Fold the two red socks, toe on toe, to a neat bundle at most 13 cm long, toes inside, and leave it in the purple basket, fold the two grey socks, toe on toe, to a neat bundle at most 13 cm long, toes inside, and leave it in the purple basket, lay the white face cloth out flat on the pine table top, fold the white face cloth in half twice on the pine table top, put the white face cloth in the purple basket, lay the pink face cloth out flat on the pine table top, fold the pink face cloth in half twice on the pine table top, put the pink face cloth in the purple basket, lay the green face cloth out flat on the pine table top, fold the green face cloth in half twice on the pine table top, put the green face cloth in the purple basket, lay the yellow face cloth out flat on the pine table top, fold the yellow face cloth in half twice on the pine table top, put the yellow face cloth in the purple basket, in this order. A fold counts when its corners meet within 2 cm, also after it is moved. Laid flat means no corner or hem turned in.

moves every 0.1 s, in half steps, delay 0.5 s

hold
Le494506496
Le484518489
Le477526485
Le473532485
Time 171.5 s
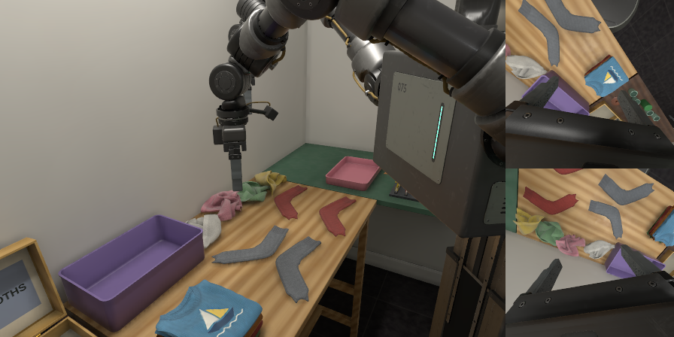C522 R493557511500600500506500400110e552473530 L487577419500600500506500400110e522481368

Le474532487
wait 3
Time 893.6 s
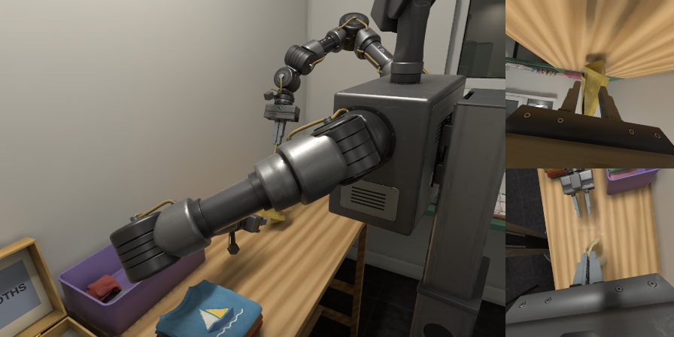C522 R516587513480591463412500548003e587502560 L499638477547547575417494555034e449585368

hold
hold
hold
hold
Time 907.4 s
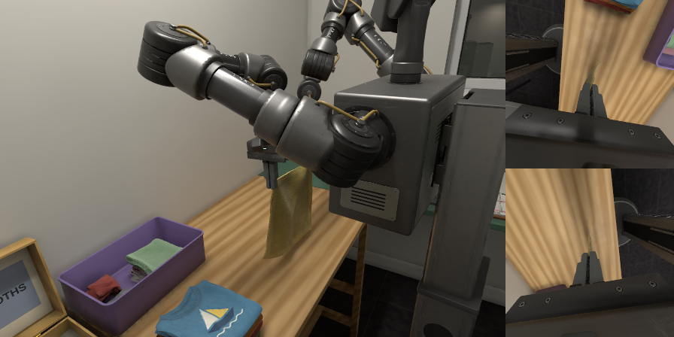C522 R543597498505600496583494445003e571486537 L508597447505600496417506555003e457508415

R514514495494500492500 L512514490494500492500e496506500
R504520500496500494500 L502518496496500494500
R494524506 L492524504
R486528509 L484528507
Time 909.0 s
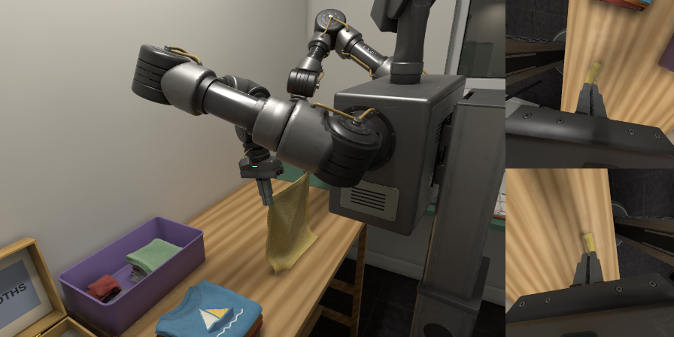C522 R540610501516598489582481446003e563500543 L505610448516598489419520555003e453518416

R473508519 L473508517
R484504509 L486504509
R494502504
R500500500 L500500500
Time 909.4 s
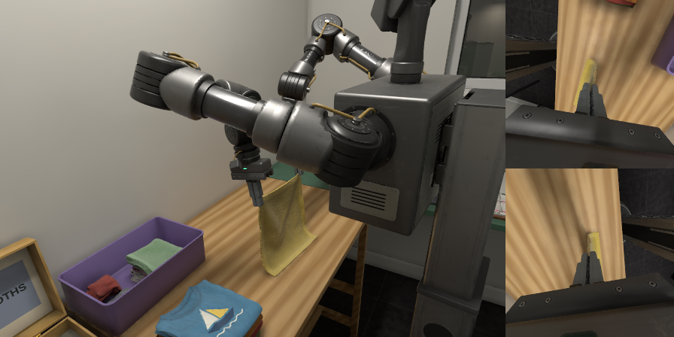C522 R533612505516598489582481446003e561504544 L498612453516598489419520555003e452521415

hold
hold
hold
hold
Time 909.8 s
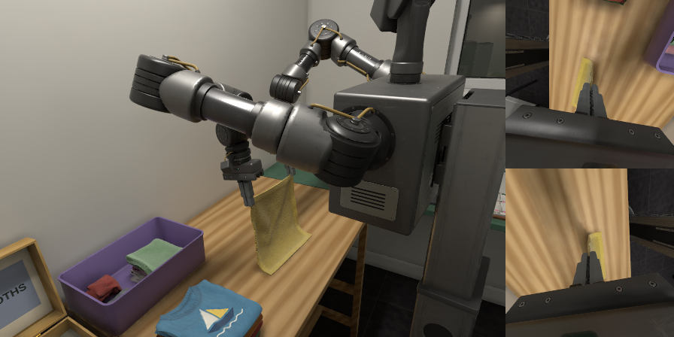C522 R528614509516598489582481446003e559507545 L492614457516598489419520555003e451522416

hold
hold
hold
hold
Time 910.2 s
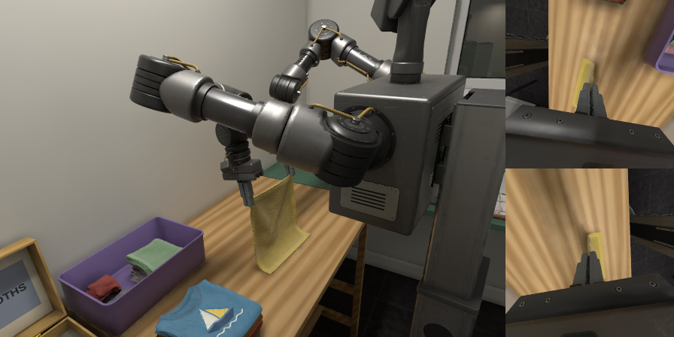C522 R528614509516598489582481446003e559507545 L492614457516598489419519555003e451522416

hold
hold
hold
hold
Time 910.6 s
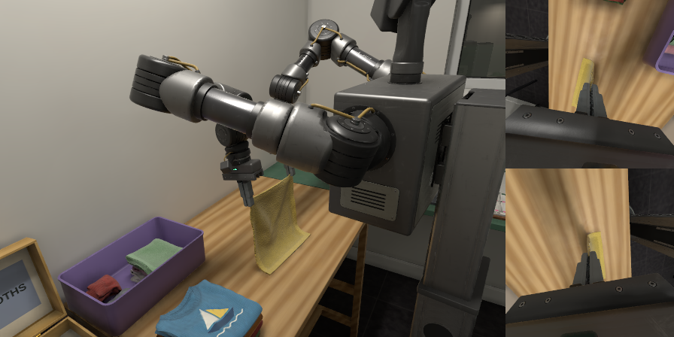C522 R528614509516598489582481446003e559507545 L492614457516598489419520555003e451522416

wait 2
R488518508 L490518508
R475538517e480542507 L477538515
R463558525498500498500e472568513 L463558525498500498500
R455570530e468576509 L453570530
R451576532e468582507 L451576532
R453574532500500498500e468582501 L451574530500498500500
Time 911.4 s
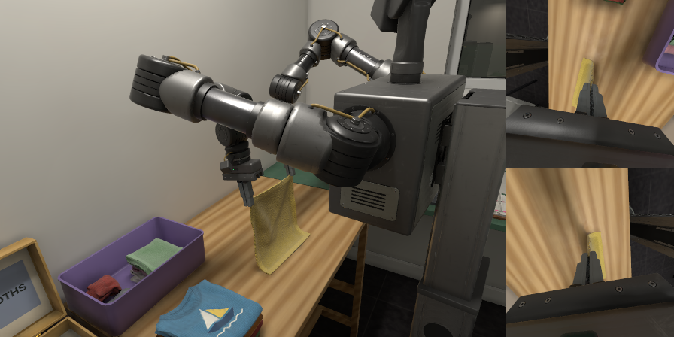C522 R528614509516598489582481446003e559507545 L492614457516598489419520555003e451522416

R453572530e472584501 L453572530
R455570528e470580491 L455570530
R455570530e474572489 L455570530
R453570530e474576487 L455570530
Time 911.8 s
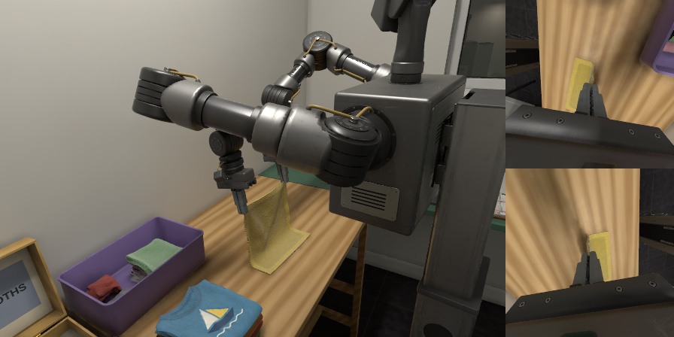C522 R521624513517598488582480446003e554518547 L486624461517598488419521555003e451529419

R455564530 L455564528
R457558526 L457558528
R459546527502500502500e479556471 L459546527
R461536525502500504500e481548475 L463536525502500502500
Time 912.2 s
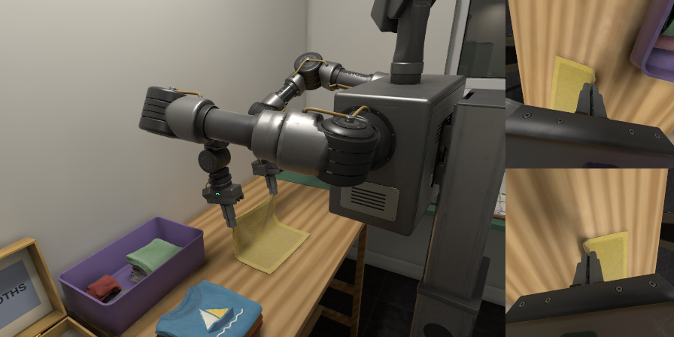C522 R512638519518598488581478446003e548534546 L477638467518598488419522554003e451540424

R463530525502500504500e485546473 L463530525
R465528523e481546465 L465528523502500504500
R467526521502500502500 L467526523
R469522519502500502500 L469522521502500502500
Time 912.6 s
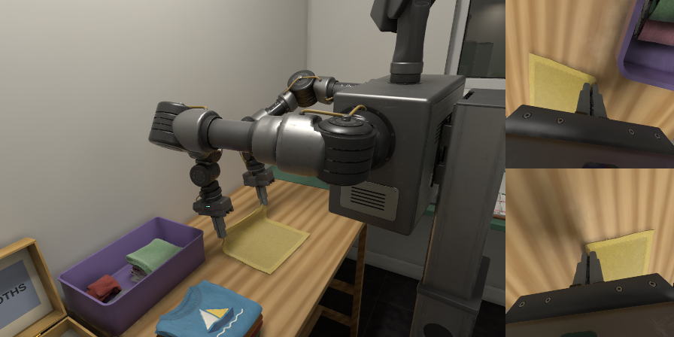C522 R503651525518598488581478446003e542548542 L468651473518598488419522554003e453549430

R473518519 L473518517502500502500e513524514
R479516515502500502500e487532466 L480514513e512524510
R488508510e495522480 L490508508502500502500
R494504502e498510492 L496502504
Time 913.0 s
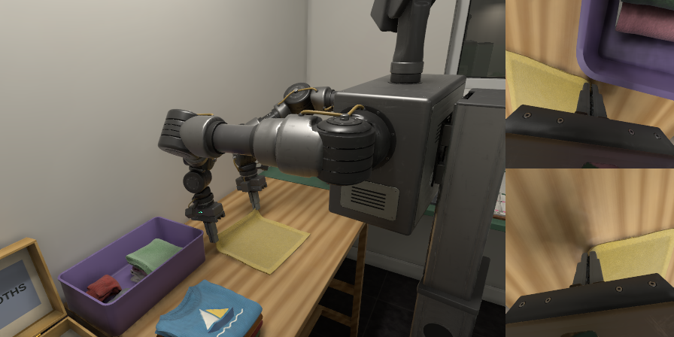C522 R496658530516598489582480446003e539558536 L461658478517598489418520554003e457554435

Re502500498
hold
hold
hold
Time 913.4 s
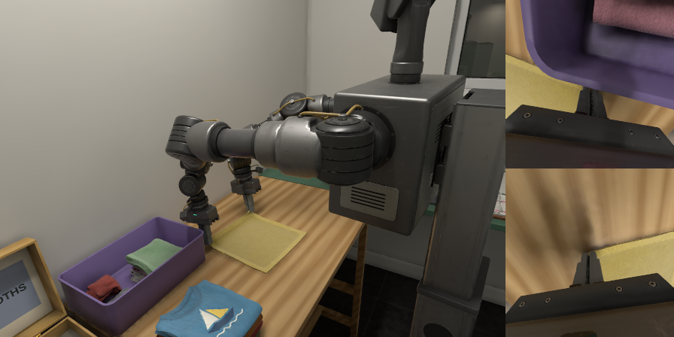C522 R491662534515598489582482446003e535564528 L455662481516598490418519554003e459559438

hold
R496500502502500504500 L500500500
R492502506504500506500
R488502508504502506500
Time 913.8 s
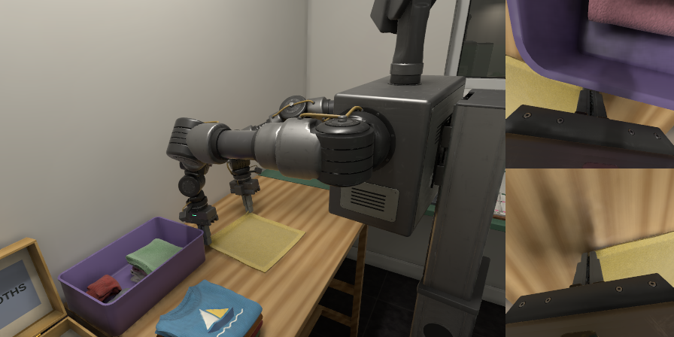C522 R490662534515598490582482446003e535565527 L455662482515598490418518555003e459560438

R488502508504500506509 L500500500500500500510
R490502506504500504500 L498500502
R494500504504500504521 L498502502500500500519
R498500502 L498502502
R498498504 L496500502
